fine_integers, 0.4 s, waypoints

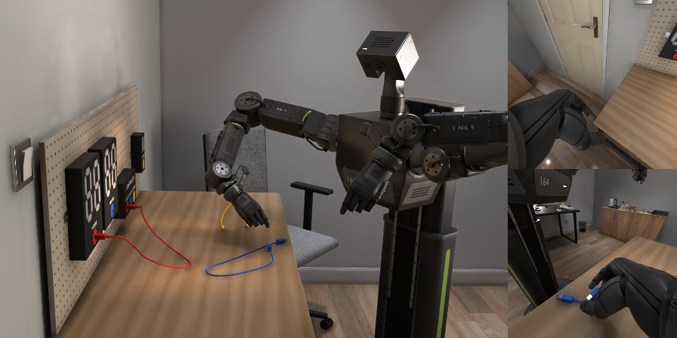R 294 -249 73, -59 6 -81, 14 99 -3, 12, tips 12 22 104, 13 57 105, 5 36 63, -8 33 55, -18 33 50. L 419 233 281, 1 -55 -84, -87 -41 26, 13, tips 12 -21 104, 13 -57 105, 6 -36 62, -8 -34 55, -18 -32 50. Base. Camera 1252 1103 654, -54 -80 -24, -83 56 3
29354,-24942,7328,-1944,-25033,-161,1209,1228,2200,10418,1300,5698,10481,518,3639,6261,-836,3350,5540,-1832,3330,4956,41940,23347,28093,22572,-13219,4051,1257,1220,-2140,10423,1252,-5706,10531,568,-3608,6226,-840,-3393,5525,-1795,-3227,4952,0,0,0

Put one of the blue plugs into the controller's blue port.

27752,-23845,4481,-524,-25113,-230,1190,1239,2183,10420,1289,5714,10480,495,3638,6216,-842,3386,5481,-1821,3331,4937,41928,23330,28101,22557,-13216,4061,1198,1236,-2177,10509,1217,-5665,10535,564,-3604,6231,-849,-3471,5477,-1759,-3235,4895,9,2,3
